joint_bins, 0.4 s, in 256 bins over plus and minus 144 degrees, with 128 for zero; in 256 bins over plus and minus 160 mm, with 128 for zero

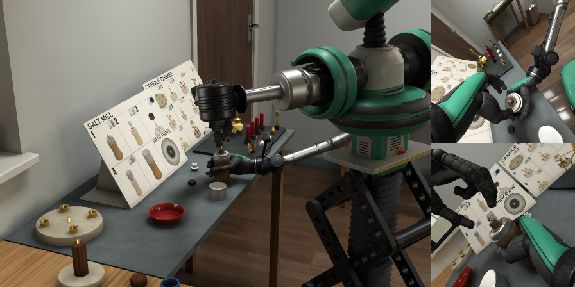R joints 33 -2 -76 63 76 19 39, 426 285 65, 2 99 -10, 100 -1 5, 0, tips 15 36 121, 20 59 123, 5 40 115, -12 51 120, -28 93 108. L joints 88 81 -97 116 105 -46 -36, 422 246 157, 0 0 -100, -49 87 0, 44, tips 15 -17 124, 24 -76 125, 6 -76 125, -10 -40 66, -22 -40 59. Torso joints 292. Base. Camera -1098 1409 899, 75 -56 -37, -60 -80 0

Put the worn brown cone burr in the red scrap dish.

128 128 128 128 128 128 128 0 128 128 128 128 128 128 128 128 128 128 128 128 128 128 128 130 127 123 126 128 131 126 86 128 124 128 128 134 128 128 133 128 128 128 128 128 128 128 128 128 128 128
